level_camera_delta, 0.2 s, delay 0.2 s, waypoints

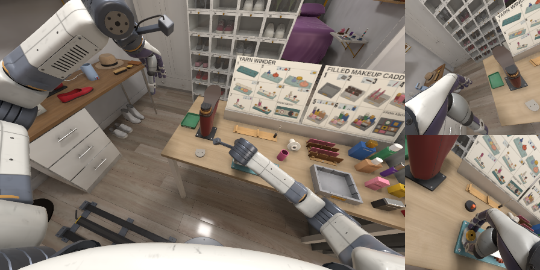R 170 563 357, 0 100 0, 48 0 88, 30, tips 15 24 124, 24 69 125, 6 69 125, -10 41 63, -21 40 57. L -154 226 449, 0 100 0, -7 0 -100, 96, tips 15 12 123, 21 -106 124, 4 -106 125, -13 -107 122, -28 -104 102. Base. Camera 611, 0 74 67, 100 0 0

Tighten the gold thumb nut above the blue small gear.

R497499519500500500489t500501500i500500500m501500500r500500502l500500502 L500500500 B500500500
